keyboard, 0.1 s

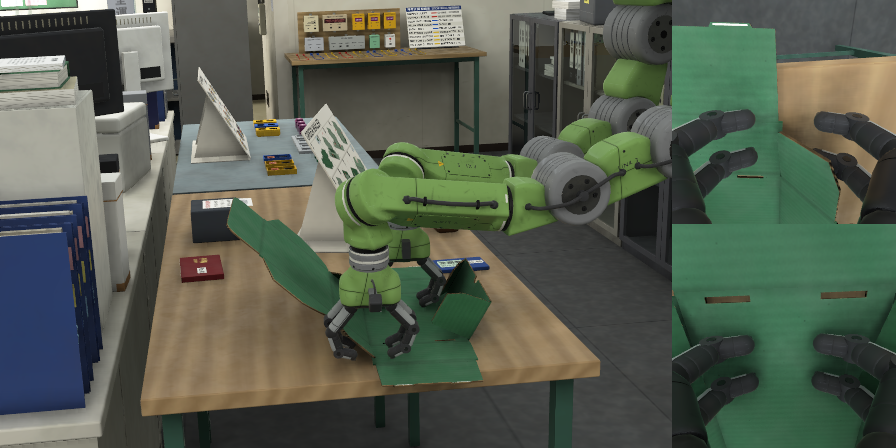R 104 604 1672, 0 100 0, 100 0 3, 45, tips 18 -30 131, 18 31 130, -18 32 130, -18 -31 130. L 34 586 1404, 0 100 9, -100 0 -4, 45, tips 18 31 130, 18 -31 131, -18 -30 131, -18 31 131. Base. Camera 605, -1 26 97, 100 4 0

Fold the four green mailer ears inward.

R> x3 L> d19 r1 w7 x1
